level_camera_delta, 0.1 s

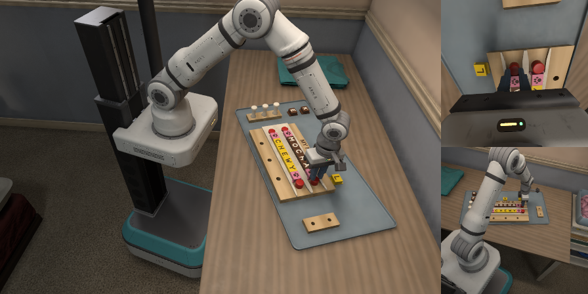R 326 759 614, 0 100 0, -97 0 -23, 17. Base. Camera 826, 0 71 70, 100 -1 0

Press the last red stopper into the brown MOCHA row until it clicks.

R500501500500500500493 B500500500
